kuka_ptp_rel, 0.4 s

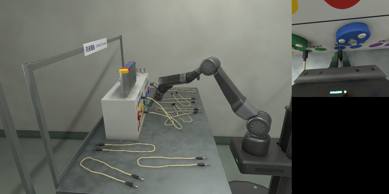R joints 26 51 54 25 42 -40, 736 -332 67, 62 0 -78, 0 -100 0, 12. Torso joints 341. Base. Camera 547 1106 686, 14 -92 -36, -99 -13 -5

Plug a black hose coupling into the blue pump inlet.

PTP_REL {A1 -0.58, A2 1.88, A3 -3.12, A4 0.33, A5 0.02, A6 0.23}
GRIP(0.3)
SET_base({forward -0.8, left 0.3, turn_left -0.08})
